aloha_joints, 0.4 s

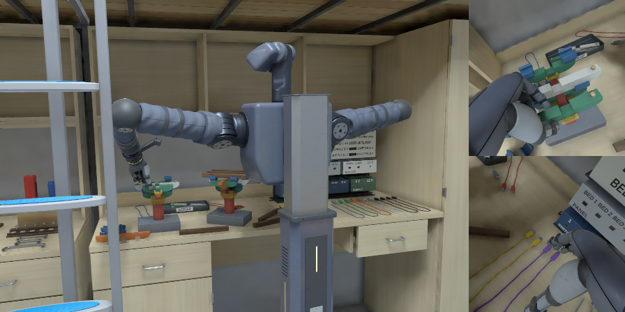R joints 15 101 -35 128 88 -35 23, 383 -326 156, -18 20 -96, 96 26 -12, 96, tips 15 -12 123, 21 106 124, 4 106 125, -13 107 122, -28 104 102. L joints 59 112 -78 122 112 -30 -3, 373 420 192, 0 -31 -95, -100 8 -3, 12, tips 15 -29 124, 15 -66 126, 7 -45 64, -10 -43 56, -22 -42 51. Torso joints 677. Base. Camera -1149 638 478, 93 -35 -11, -36 -93 -2
[1.036, 1.960, -1.363, 2.127, 1.951, -0.532, -0.044, 0.13, 0.015, -0.029, 0.124, 0.015, -0.066, 0.126, 0.007, -0.045, 0.064, -0.010, -0.043, 0.056, -0.022, -0.042, 0.051, 0.266, 1.759, -0.617, 2.234, 1.544, -0.619, 0.396, 1.00, 0.015, -0.012, 0.123, 0.021, 0.106, 0.124, 0.004, 0.106, 0.125, -0.013, 0.107, 0.122, -0.028, 0.104, 0.102, 0.677, 0.000, 0.000, 0.000]

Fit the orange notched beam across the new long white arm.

[1.043, 1.969, -1.339, 2.132, 1.959, -0.558, -0.036, 0.16, 0.015, -0.026, 0.124, 0.015, -0.069, 0.126, 0.006, -0.043, 0.072, -0.010, -0.040, 0.065, -0.021, -0.039, 0.058, 0.266, 1.760, -0.617, 2.234, 1.545, -0.618, 0.396, 1.00, 0.015, -0.012, 0.123, 0.021, 0.106, 0.124, 0.004, 0.106, 0.125, -0.013, 0.107, 0.122, -0.028, 0.104, 0.102, 0.677, 0.000, 0.000, 0.000]
